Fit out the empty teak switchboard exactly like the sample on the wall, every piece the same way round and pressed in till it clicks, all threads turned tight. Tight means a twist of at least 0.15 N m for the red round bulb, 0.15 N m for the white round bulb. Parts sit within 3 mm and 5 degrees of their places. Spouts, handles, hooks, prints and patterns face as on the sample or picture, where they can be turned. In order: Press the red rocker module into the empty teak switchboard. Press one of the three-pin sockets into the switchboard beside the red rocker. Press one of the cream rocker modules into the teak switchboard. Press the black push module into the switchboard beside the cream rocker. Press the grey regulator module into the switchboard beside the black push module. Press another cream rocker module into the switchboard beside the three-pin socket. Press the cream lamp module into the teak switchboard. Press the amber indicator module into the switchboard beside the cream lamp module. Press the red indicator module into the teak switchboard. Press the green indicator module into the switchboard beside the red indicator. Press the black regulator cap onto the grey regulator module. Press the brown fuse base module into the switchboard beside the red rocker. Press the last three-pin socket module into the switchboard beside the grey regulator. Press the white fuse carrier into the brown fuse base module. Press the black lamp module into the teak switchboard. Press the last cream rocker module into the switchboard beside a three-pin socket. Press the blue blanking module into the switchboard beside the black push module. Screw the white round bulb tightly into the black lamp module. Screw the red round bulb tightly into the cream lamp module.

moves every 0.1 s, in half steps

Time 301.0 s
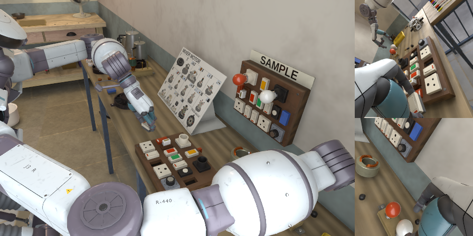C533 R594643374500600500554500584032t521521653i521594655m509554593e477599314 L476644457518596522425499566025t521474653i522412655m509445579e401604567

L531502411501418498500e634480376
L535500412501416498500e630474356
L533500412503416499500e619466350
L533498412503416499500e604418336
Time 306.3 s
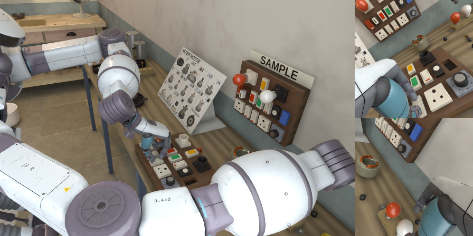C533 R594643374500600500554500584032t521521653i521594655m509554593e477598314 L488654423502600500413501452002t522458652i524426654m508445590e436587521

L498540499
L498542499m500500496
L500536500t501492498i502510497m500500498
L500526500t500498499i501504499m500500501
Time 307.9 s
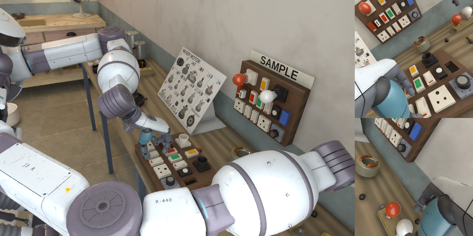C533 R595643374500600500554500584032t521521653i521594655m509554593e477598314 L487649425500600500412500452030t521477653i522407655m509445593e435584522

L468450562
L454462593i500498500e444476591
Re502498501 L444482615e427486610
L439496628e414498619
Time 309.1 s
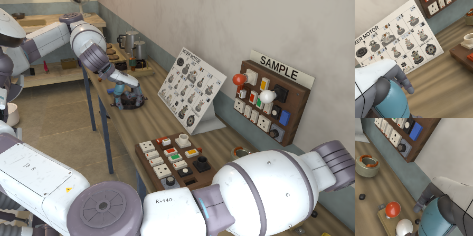C533 R595643374500600500554500584032t521521653i521594655m509554593e477598314 L451643497500600500413500451035t521480653i521404655m509445593e372584582

L436500629e324522555
L436500629e320524540
L435500631e318528526
L436500629e320528512
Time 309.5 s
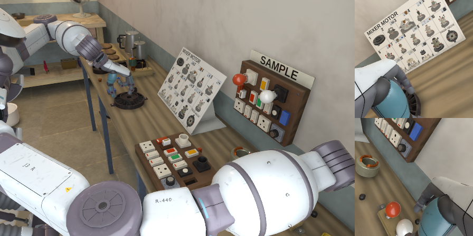C533 R594643374500600500554500584032t521521653i521594655m509554593e477598314 L437643524500600500413500451035t521480653i521404655m509445593e335589591

L436500629500498500500e326530497
L436498629e336528486
L435502631
L436510629
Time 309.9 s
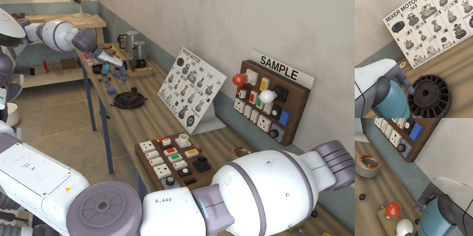C533 R594643374500600500554500584032t521521653i521594655m509554593e477598314 L424643550500600499413500451035t521480653i521404655m509445593e300595589

L438522625
L446546612502498501500
L456566590
L470562557
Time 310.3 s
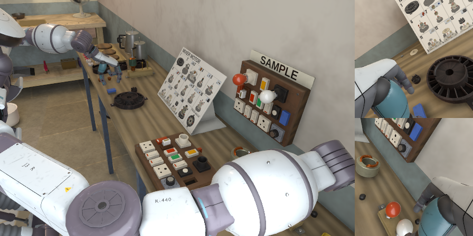C533 R594643374500600500554500584032t521521653i521594655m509554593e477598314 L414653571500600500413500450035t521480653i521404655m509445593e279600582

L484542530
L496520509
hold
hold
hold
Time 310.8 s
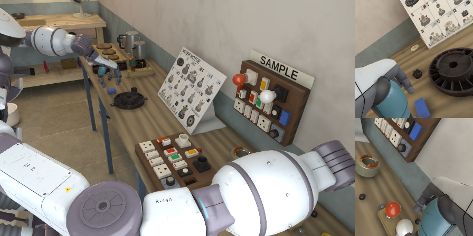C533 R595643374500600500554500584032t521521653i521594655m509554593e477598314 L413656573500600500413500450035t521480653i521404655m509445593e276601580

L499504497
L499510497
L499520497
L499524497
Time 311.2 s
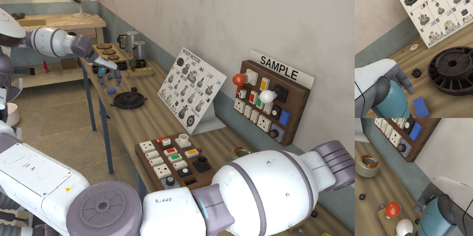C533 R594643374500600500554500584032t521521653i521594655m509554593e477598314 L413658573500600500413500450035t521480653i521404655m509445593e276601580

L501528498
L500526500t501498500i500502500
L500522500t500495500i500505500
L500516500i500505500
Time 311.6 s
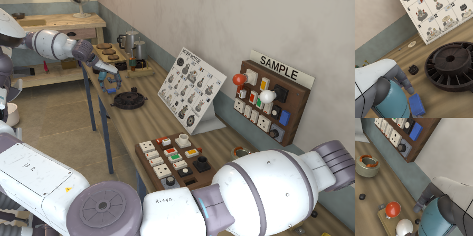C533 R595643374500600500554500584032t521521653i521594655m509554593e477598314 L413664573500600500413500450033t521479653i522406655m509445593e276601580

Lt500496500i500506500
L500502500500498500500t500497500i501506500
Lt500497500i501506500
Lt500499500i500503499
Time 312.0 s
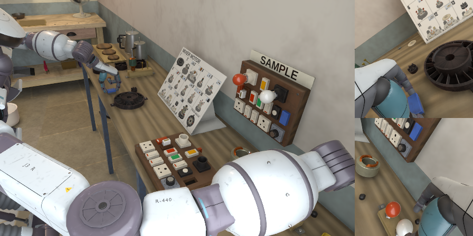C533 R594643374500600500554500584032t521521653i521594655m509554593e477598314 L413665573500600500414500449027t521476653i522411655m509445593e276601580

Lt501493499i501507498m500500497
L500490500t501487498i501512497m500501496
L501476498t502486498i502513498
L503448493t502485498m500500496
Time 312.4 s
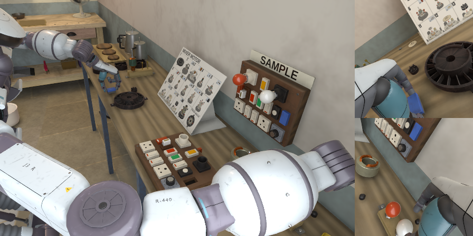C533 R595643374500600500554500584032t521521653i521594655m509554593e477598314 L413662573500600500414500449025t521475653i522413654m509446590e276601580

L511422481i502513498m500500496
L528406456m500500496
L547408429500502500500t501487497m500500496
Re501500498 L563434403e604474537
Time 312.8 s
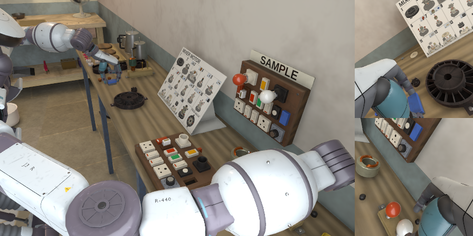C533 R594643374500600500554500584032t521521653i521594655m509554593e477598314 L416648567500600500414501449024t522474653i523412655m509446586e284599583

L570462387m500500496
L578480373
L580490369499502502500t501487498m500500496
L576502378
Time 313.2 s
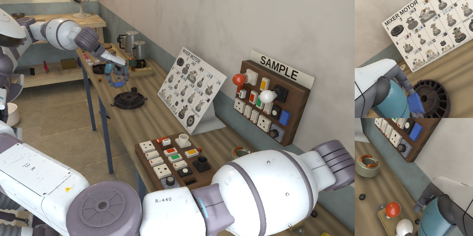C533 R594643374500600500554500584032t521521653i521594655m509554593e477598314 L432640541500600500413500450024t522474653i523412655m509446581e311593591

L573500379e664466505
L573500379m500498499e669466494
L573500379501502498500e671470480
L574502378e669478470
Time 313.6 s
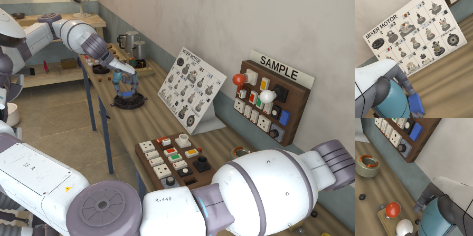C533 R594643374500600500554500584032t521521653i521594655m509554593e477598314 L447641517499600500413500451025t521474653i523412655m509444579e346586590

L576498378498502499500e666478456
L573500379498502499500e659478444
L573500379e655482433
L573500379e648486423
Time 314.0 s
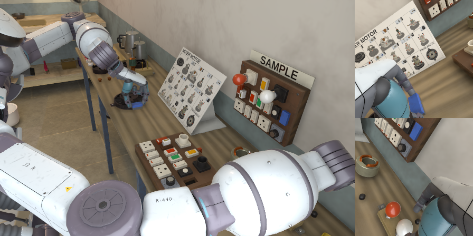C533 R594643374500600500554500584032t521521653i521594655m509554593e477598314 L462640492500600500412500452026t521474653i523412655m509444579e379582579

L573498379e639490415
L573500379500502500500e627490412
L573500379e619490404
L573500381499502497500e606492398
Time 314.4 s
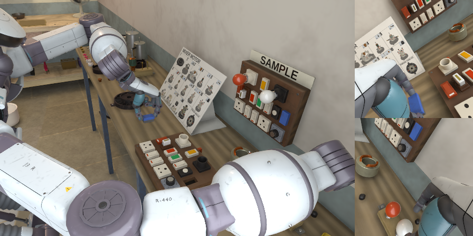C533 R595643374500600500554500584032t521521653i521594655m509554593e477598314 L477640468499600500412499452026t521474653i523412655m509444579e406580560

L573500381499502497500e600500393
L573498381e592498392
L573500381e583502386
L573502381501502498500e575500386
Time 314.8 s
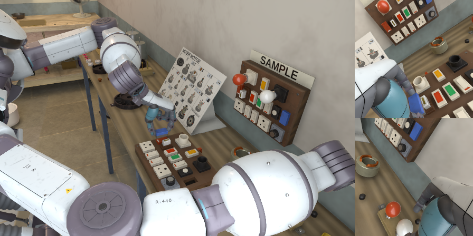C533 R594643374500600500554500584032t521521653i521594655m509554593e477598314 L490640446499600500412499453026t521474653i523412655m509444579e426579538

L575498380e567502383
L573504381e561506378
L574500382499502497500e553506377
L570504391e541508387
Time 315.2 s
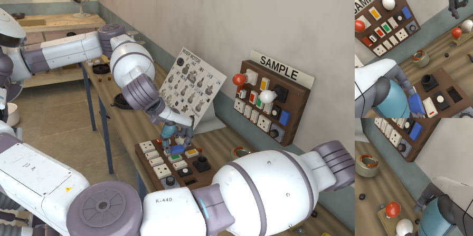C533 R595643374500600500554500584032t521521653i521594655m509554593e477597314 L507640418499600501411499454026t521474653i523412655m509444579e439579512

L560518404e534520399
L544540430e523526425
Re500502500 L528560458
L516552483
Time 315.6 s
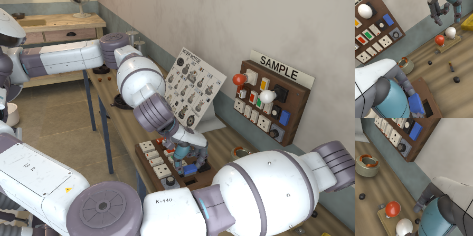C533 R595642373501600501554499584032t521521653i521594655m509554593e477597314 L517647402499600500411500454026t522474653i523412655m509444579e444584495

L503542497e505542498
L503514503
L498508504
hold
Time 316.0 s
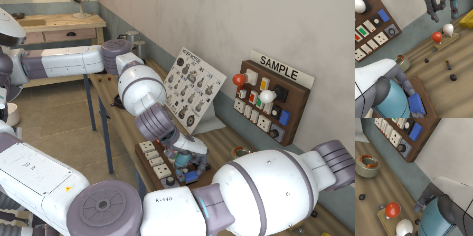C533 R594643374500600500554500584032t521521653i521594655m509554593e477598314 L517652402500600500411500454026t521474653i523412655m509444579e445590494

hold
L503502503501498498500
L505504504503498499500
L503508503503498499500e502512495
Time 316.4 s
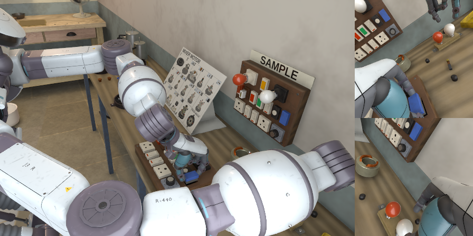C533 R595643374500600500554500584032t521521653i521594655m509554593e477598314 L518653403501600501412501453026t521474653i523412655m509444579e445590494

L502510501503498499500e502522496
L500514500e503532499
L500514500e502532501
L500516500e501528503
